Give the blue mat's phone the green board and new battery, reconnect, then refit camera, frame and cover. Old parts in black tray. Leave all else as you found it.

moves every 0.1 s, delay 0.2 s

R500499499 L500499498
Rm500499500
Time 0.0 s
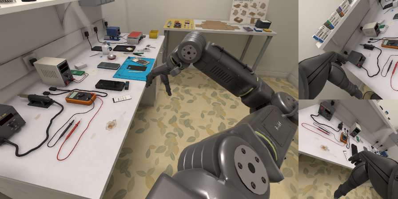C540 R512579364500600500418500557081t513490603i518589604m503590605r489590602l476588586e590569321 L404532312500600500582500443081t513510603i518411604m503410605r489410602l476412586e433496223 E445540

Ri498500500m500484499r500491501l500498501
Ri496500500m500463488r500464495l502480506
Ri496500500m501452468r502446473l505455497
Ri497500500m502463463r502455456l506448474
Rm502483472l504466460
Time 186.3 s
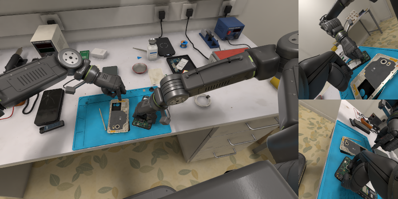C552 R500620318508599491405510528007t514525590i515554591m506536562r492534555l482533550e589548320 L476606335527596496405528512000t517463567i515461604m505464562r492466555l482468550e404562280 E483552

hold
Ri499502503
R501504498i499502504
R501501498i499503504
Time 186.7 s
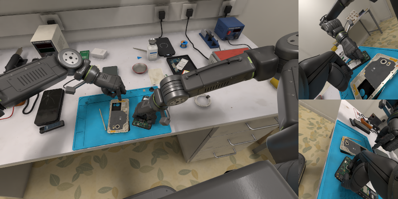C552 R499621319507599492405509528007t514525590i515552589m506536562r492534555l482533550e589549320 L476606335527596496405528512000t517463567i515461604m505464562r492466555l482468550e404563280 E483552

R501498498i499503505
Ri499504505
hold
hold
Ri499504503
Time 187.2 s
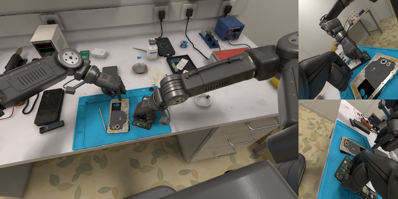C552 R500620318507599491405509528007t514525590i515553591m506536562r492534555l482533550e589549320 L476606335527596496405528512000t517463567i515461604m505464562r492466555l482468550e404563280 E483552

hold
hold
R501503499
R501505499i499504502
R501507499
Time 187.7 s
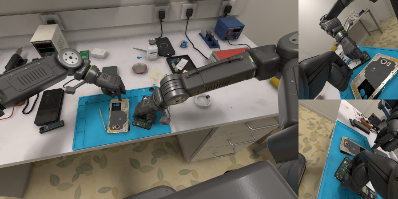C552 R500620318507599492405509528007t514525590i515553592m506536562r492534555l482533550e589548320 L476606335527596496405528512000t517463567i515461604m505464562r492466555l482468550e404563280 E483552

R500508499i499505502
R501509499
R501510499
hold
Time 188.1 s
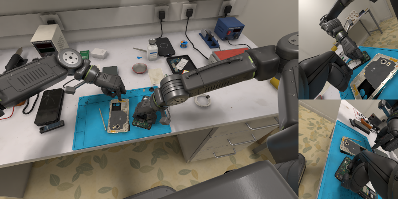C552 R500620319507599492405509528007t514525590i515553591m506536562r492534555l482533550e589549320 L476606335527596496405528512000t517463567i515461604m505464562r492466555l482468550e404563280 E483552

Ri498506505
R502506498i498507506 L500500500
R502504498i498508507
R502501498
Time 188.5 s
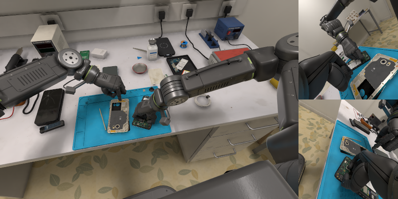C552 R499621319506599492404508528007t514525590i515552589m506536562r492534555l482533550e589549320 L476606336527596496405528512000t517463567i515461604m505464562r492466555l482468550e404563280 E483552

R501499498i498508507
R501499499i498508506
hold
Ri498508505
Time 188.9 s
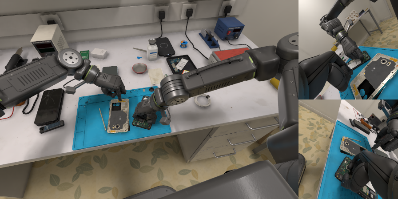C552 R500620318507599492405509528007t514525590i515553592m506536562r492534555l482533550e589549320 L476606336527596496405528512000t517463567i515461604m505464562r492466555l482468550e404563280 E483552

R500502499
hold
Ri499507503
hold
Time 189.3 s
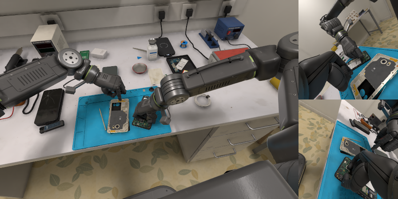C552 R500619318507599492405509528008t514525590i514554593m506536562r492534555l482533550e589549320 L475606336527596496405528512000t517463567i515461604m505464562r492466555l482468550e404563280 E483552

R500505499
R500506499
R500508499i499507502
R500509499
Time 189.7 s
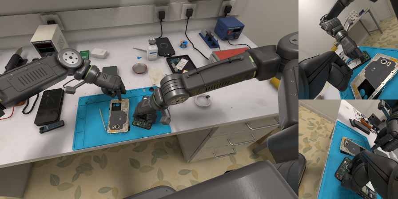C552 R500620318507599492405509528008t514525590i515554593m506536562r492534555l482533550e589549320 L476606336527596496405528512000t517463567i515461604m505464562r492466555l482468550e404563280 E483552

R500510499
R500510499
R501510499
R501510499
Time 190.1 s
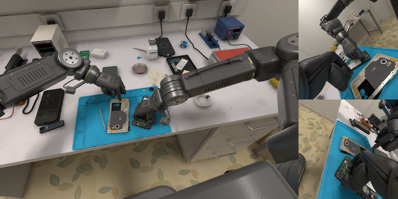C552 R499621319507599492404509528007t514525590i515553590m506536562r492534555l482533550e589549320 L475606336527596496405528512000t517463567i515461604m505464562r492466555l482468550e404563280 E483552

Ri498509506
Ri498509507
R502507498
R502504498i497510508
R502500498e496495501
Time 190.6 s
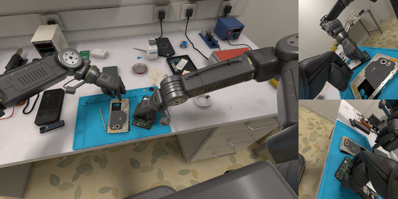C552 R499621319506599492404508528007t514525590i515553589m506536562r492534555l482533550e589550320 L475606336527596496405528512000t517463567i515461604m505464562r492466555l482468550e404563280 E483552

R501498498i497511508
Ri498510507
hold
R500502499i498509504
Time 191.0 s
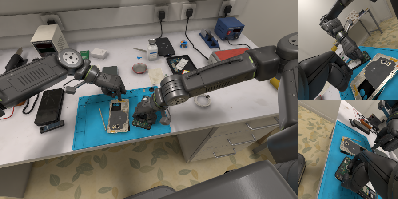C552 R500620319507599492404509528007t514525590i514554592m506536562r492534555l482533550e589549320 L475606336527596496405528512000t517463567i515461604m505464562r492466555l482468550e404563280 E483552

hold
hold
R500501500t500496500i498513502 L492496508
R500499500t500493501i498517501 L483493518
R500494500i498518500 L473489529500499500500
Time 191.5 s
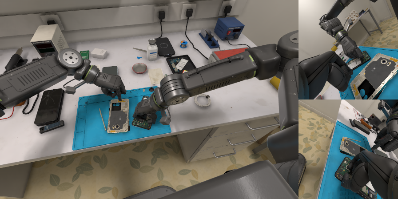C552 R500620318507599492405509528008t514525590i514554594m506536562r492534555l482533550e589548320 L475606336527596496405528512000t517463567i515461604m505464562r492466555l482468550e404563280 E483552

R498488500500499499500i498514499 L468488534
R489479501501496501500t500499500i501497498 L472493529
R477473504502491502500i502490498 L481500519
R461477508503484505500 L490504509
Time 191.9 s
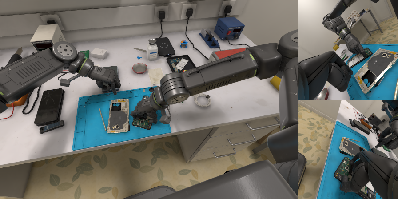C552 R500618318508599491405510528023t514518591i512572594m506536562r492534555l482533550e589547320 L469604343528596496405528511000t517463567i515461604m505464562r492466555l482468550e407562282 E483552

R448483511504479506500i501494499
R442490512505476507500
R443494512505477507500e450502516
R457500508504483506500e461506511
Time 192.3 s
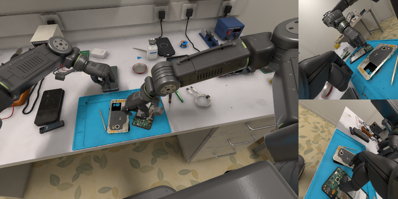C552 R490611321505600495401506515018t514518591i514562592m506536562r492534555l482533550e581543323 L464604348528596496405528511000t517463567i515461604m505464562r492466555l482468550e410562284 E483552

R473505505502489504500e475507507
R487507502
hold
hold
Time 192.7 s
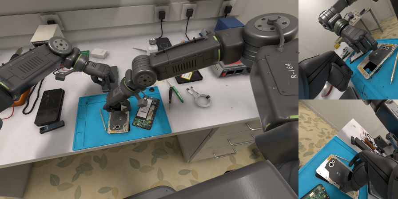C552 R475611324500600499400500494017t514519591i514561592m506536562r492534555l482533550e569544327 L464604348527596497404528511000t517463567i515461604m505464562r492466555l482468550e410562284 E483552

hold
hold
hold
Rt500498503i499503504m499500504
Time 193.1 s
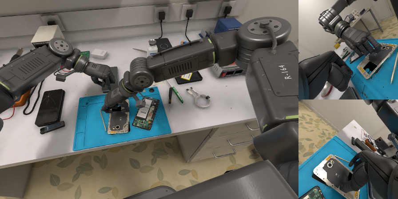C552 R473613324499600499400499492018t514518591i514561592m506536562r492534555l482533550e567546328 L464605348527596497404528511000t517463567i515461604m505464562r492466555l482468550e410563284 E483552

Rt500491510i500512511m499504519
Rt500480513i502522512m498524537
Rt500475510i505522508m500544538
Rt499479503i505515502m498548524
Ri504507499m502532507
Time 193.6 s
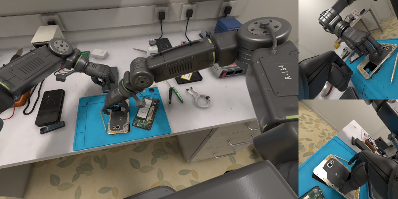C552 R473613324499600499400499492044t514506603i514578604m503546590r492534555l482533550e567546328 L464605348527596497404528511000t517463567i515461604m505464562r492466555l482468550e410563284 E483552

Rm502516500
Rm502506500
R500501499t499500500i501501500
R501509499t499500500
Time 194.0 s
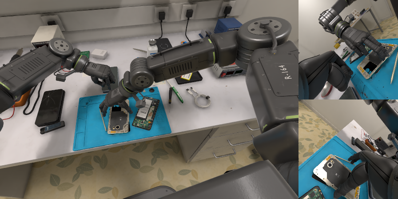C552 R473613324499600499400499492081t513490603i519589604m505588605r492534555l482533550e567546328 L464605348527596497404528511000t517463567i515461604m505464562r492466555l482468550e410563284 E483552

R501517499501501501500
R501520499
R501518499
hold
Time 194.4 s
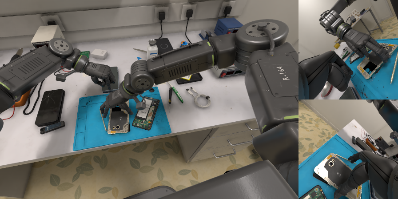C552 R474616324499600500400499492081t513489603i520590604m506589605r492534555l482533550e567547328 L464605348527596497404528511000t517463567i515461604m505464562r492466555l482468550e410563284 E483552

hold
hold
hold
R500500499
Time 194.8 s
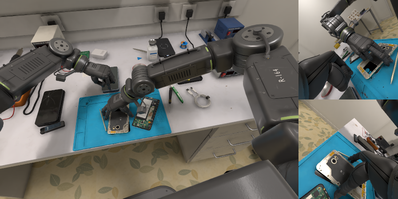C552 R474620324498600500400498493081t513489603i520590604m506589605r492534555l482533550e567550328 L464605348527596497404528511000t517463567i515461604m505464562r492466555l482468550e410563284 E483552

hold
Rt500503501i500497501m500497500
Rt500508501i500492501m500492500
Rt500512501i500489501m500488500
Rt500507500i500490500m500488500
Rt500500501i500501500m500495500
Rt500504501i500498500m500499500
Rt500512502i500496501m500498500r500500499l500500499
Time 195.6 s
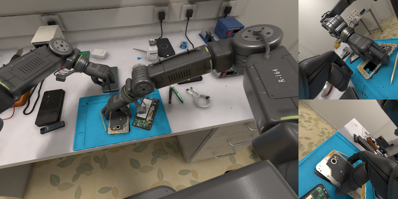C552 R474620324498600500400498493073t513496604i520581605m506582605r492534555l482533550e567550328 L464605348527596497404528511000t517463567i515461604m505464562r492466555l482468550e410563284 E483552

Rt501518501i499492501m500495500r500500497l500500498
R500501499m500494500
Ri499492501m500493500l501500498
Rr500500498l501500498
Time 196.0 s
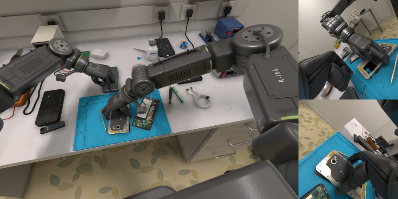C552 R474620324498600500400498493072t512496605i520581605m506582605r492534555l482533549e567550328 L464605348527596497404528511000t517463567i515461604m505464562r492466555l482468550e410563284 E483552

Rr500500498
hold
Rr500500498l500500498
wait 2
R504490500500502500500r500501498l500500498
R510481501500504500500
R528479504500511500500
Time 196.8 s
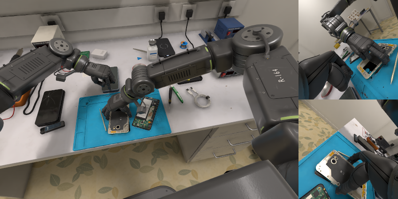C552 R474620325498600500400498493072t513497604i520581605m506581605r492533550l482533545e567550328 L464605348527596497404528511000t517463567i515461604m505464562r492466555l482468550e410563284 E483552

R547485507500518500500e548490485
R560493510500524500500t500515501i500492501r500501499l500501500e558495479
R562498510500525500500
R551502508499521500500
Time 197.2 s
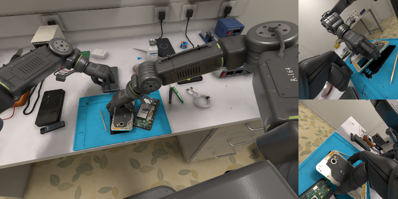C552 R481615326498600501400498502072t513497604i520581605m506581605r492534548l482533543e575547326 L464605348527596497405528511000t517463567i515461604m505464562r492466555l482468550e410563284 E483552

R536506505499514500500
R520506503500508499500r499501499l500501499
hold
hold
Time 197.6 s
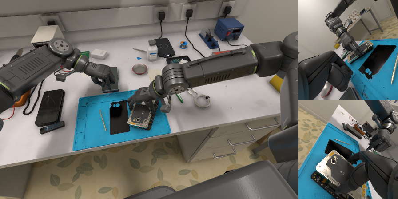C552 R497615329498600500403498526072t512497604i520581605m506581605r492535548l482534543e591548319 L464605348527596497404528511000t517463567i515461604m505464562r492466555l482468550e410563284 E483552

hold
hold
R500503498499500500500
R500507498
R500509499
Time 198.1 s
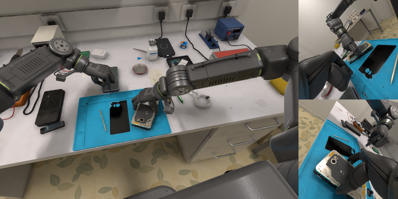C552 R500616330499600501404499529072t512497604i520581605m506581605r491536547l482535542e593548317 L464605348527596497404528511000t517463567i515461604m505464562r492466555l482468550e410563284 E483552

R499508499
R499506499
R500504499
R500502499
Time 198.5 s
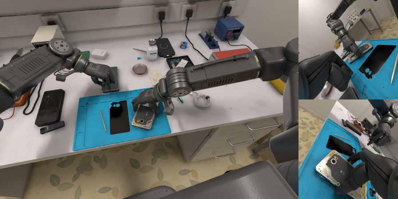C552 R500618330499600500404499529072t512497604i520581605m506581605r491536547l482535542e593550318 L464605348527596497404528511000t517463567i515461604m505464562r492466555l482468550e410563284 E483552

hold
hold
hold
hold
Rt501508501i500496501m500497501
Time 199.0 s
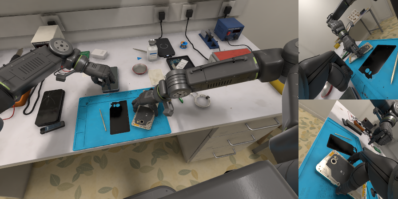C552 R500620330499600500404499529072t512497604i520581605m506581605r491536547l482535542e593550318 L464605348527596497404528511000t517463567i515461604m505464562r492466555l482468550e410563284 E483552

Rt499500500i500500501m500499500
Rt500499500i500501500m500501500
Rt500498500i500501500m500502500
Rt500498500i500502500m500502500
Rt500498500i500503500m500503500
Rt500498500i500503500m500504500
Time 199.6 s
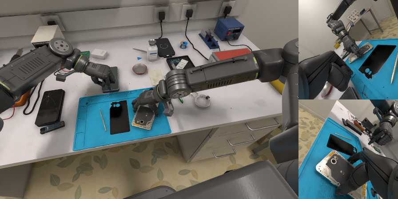C552 R500620330499600500404499529076t513495604i520583605m506583605r491536547l482535542e593550318 L464605348527596497404528511000t517463567i515461604m505464562r492466555l482468550e410563284 E483552

hold
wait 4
R500498499
R500496499
R500493499r500500501l500499501
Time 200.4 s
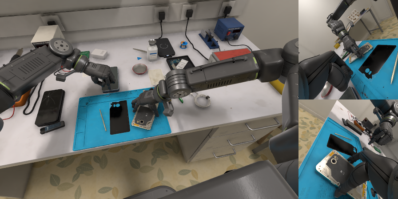C552 R500620330499600500404499529081t512492604i520586605m506587605r491536547l482535542e593550318 L464605348527596497404528511000t517463567i515461604m505464562r492466555l482468550e410563284 E483552

R500489499r500498505l500498504
R500488499r500499504l500499503
Rr501498504l501499505
Rr500499504
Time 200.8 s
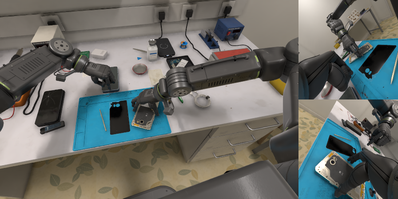C552 R500617330499600500404499529081t512492604i520586605m506587605r491535550l481534545e593550318 L464605348527596497404528511000t517463567i515461604m505464562r492466555l482468550e410563284 E483552

Rr500499504l501499503
Rr500500503l500499502
Rl500500501
Rl500500501
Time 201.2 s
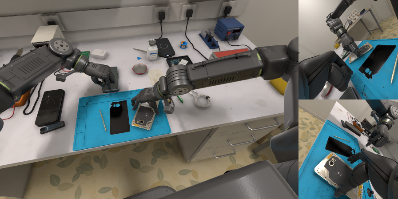C552 R500616330499600500404499529081t512492604i520586605m506587605r492533555l482533549e594549317 L464605348527596497404528511000t517463567i515461604m505464562r492466555l482468550e410563284 E483552

Rt500507500i499496500m499494500
R500499500t500512500i499490500m499488500
Rt500512500i500489500m500488500
R500499501t500506500i500490500m500494500
Rt500505500i500498500m500497500
R501500501500500499500t500503500i500499500m500498500
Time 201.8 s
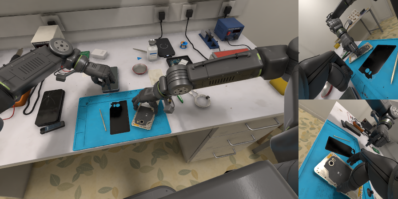C552 R500616330499600500404499529062t513503604i520577606m505577605r492534555l482533550e594549317 L464605348527596497404528511000t517463567i515461604m505464562r492466555l482468550e410563284 E483552

Rm500499500
R501500501t500507500i500497500m500497500r500500499l500500499
Rt500501500i500501500m500499500r500500501l501500500
Rt500505500i500498500m500497500r500500499
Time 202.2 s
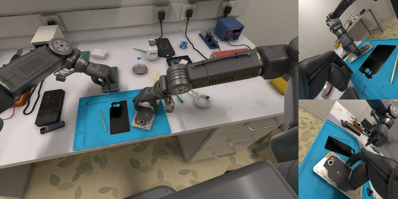C552 R500616330499600500404499529054t513507604i520574606m505574605r492534555l482533550e593548317 L464605348527596497404528511000t517463567i515461604m505464562r492466555l482468550e410563284 E483552

Rt500497500m500499500r500500501l500500501
hold
hold
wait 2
R500503499
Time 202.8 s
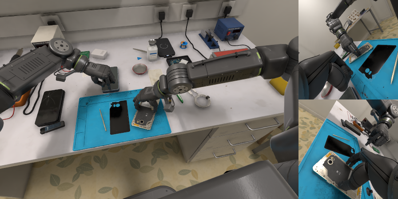C552 R500616331500600500404500529052t513508605i520572606m505572605r492534556l482533550e593548317 L464605348527596497404528511000t517463567i515461604m505464562r492466555l482468550e410563284 E483552

R500507499
R500510499
R500510499
R500510498
R500513498
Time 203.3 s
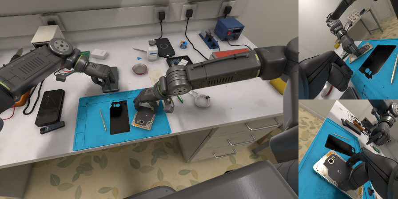C552 R500618331499600500404499529052t512507605i520571606m505571605r492534556l482533550e593549318 L464605348527596497404528511000t517463567i515461604m505464562r492466555l482468550e410563284 E483552

hold
hold
Ri501502500m501502501
hold
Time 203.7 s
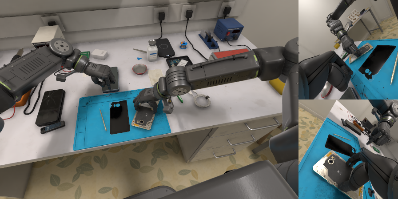C552 R500618331499600500404499529052t512506604i519570605m505570605r492534556l482533550e593550319 L464605349527596497404528511000t517463567i515461604m505464562r492466555l482468550e410563285 E483552

hold
Rt501502501m501503502
hold
Rt502502501i501503500
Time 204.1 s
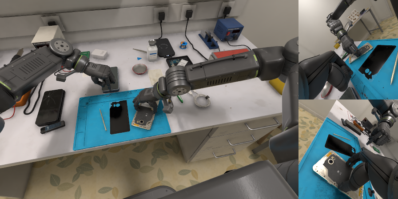C552 R500618331499600500404499529052t512506604i520570605m505570604r492534556l482533550e592550319 L464605349527596497404528511000t517463567i515461604m505464562r492466555l482468550e410563285 E483552

Rm501504502
R502511499
R502509499
R501507499t502503500i500502500m501505502
R500505500500500500500
R499504499m501505502
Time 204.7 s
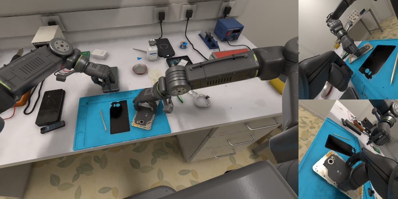C552 R500618331500600500404500529052t513506605i521572605m505570605r492534556l482533550e592550319 L464605349527596497404528511000t517463567i515461604m505464562r492466555l482468550e410563285 E483552

R500503498
R501503497t501503500m500506502
R502502497i499500500
R503502498i499499500e500496500 Le501499501
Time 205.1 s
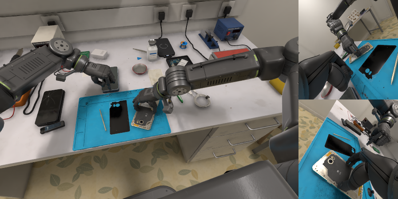C552 R500618331499600501404499529053t513507605i520573605m506570605r492534556l482533550e592550318 L464605348527596497404527511000t517463567i515461604m505464562r492466555l482468550e410563285 E483552

R503502500t500501500i500498500m500506501e498495501
R501502501t499499500e496495502
R499502502t499498500m500504501e497500502
R498500501e497501502
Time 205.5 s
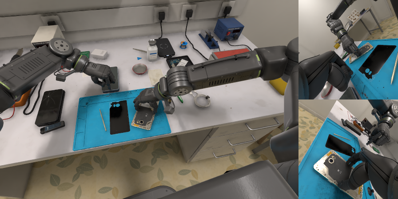C552 R500618331499600501404499529051t514509605i520572605m506573606r492534556l482533550e593549318 L464605348527596497404528511000t517463567i515461604m505464562r492466555l482468550e410563285 E483552

R499497499e498500501
R500495498m499503501
R500494498
R500494498t500501500i500499500m500502499
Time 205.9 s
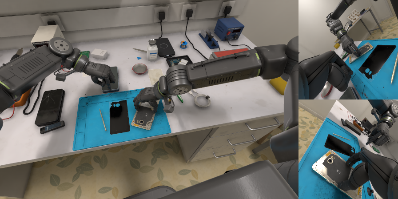C552 R500617331499600500404499529053t513507605i520572605m506575607r492534556l482533550e593548318 L464605348527596497404528511000t517463567i515461604m505464562r492466555l482468550e410562284 E483552

Rt500507499i499497500m500498498r500500499l501500499
Rt499500500i499500500m500499499
Rt499500500
Rt500496500i500502500m500497500
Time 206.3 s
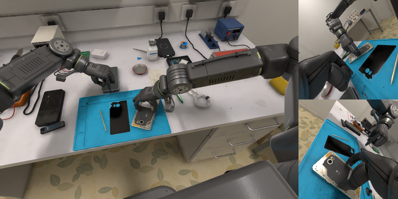C552 R500616331500600500404500529050t513510604i520570605m505575605r492534555l482533550e593548317 L464605348527596497404528511000t517463567i515461604m505464562r492466555l482468550e410562284 E483552

Rr500500501l500500501
hold
R500501499
R500504499
R499507499
R499509498
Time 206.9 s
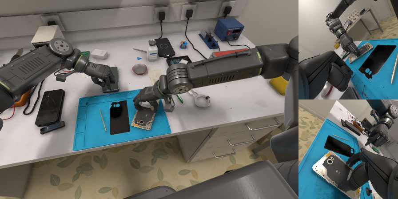C552 R500616331500600500404500529052t513507604i519572605m505572605r492534556l482533550e593548317 L464605348527596497404528511000t517463567i515461604m505464562r492466555l482468550e410562284 E483552

R499509498
R500509499
R501510499
R501512499
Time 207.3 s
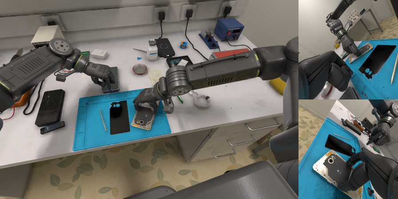C552 R500618331500600500404500529053t513506604i519572605m505571605r492534556l482533550e593549318 L464605348527596497404528511000t517463567i515461604m505464562r492466555l482468550e410563284 E483552

R501512499
Rt500502501i501500500
hold
Rt500503501m501502501
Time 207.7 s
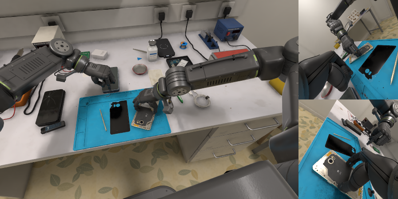C552 R500618331500600501404499529053t512505604i519571605m505571604r492534556l482533550e592549319 L464606349527596497404528511000t517463567i515461604m505464562r492466555l482468550e410563285 E483552

Ri501501501m501502502
Rt500504501
hold
Rt500504501m500503501
hold
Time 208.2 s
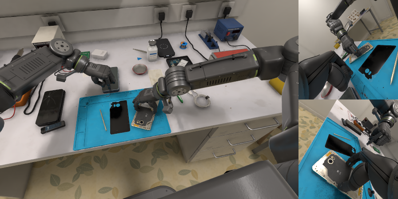C552 R500618331500600501404500529053t513505604i520571605m505570605r492534556l482533550e592549319 L464606349527596497404528511000t517463567i515461604m505464562r492466555l482468550e410563285 E483552

R502512500t500504501
R502509500
R502507501t501504500m500503501
R502505502
R503504502500500500500t500504500
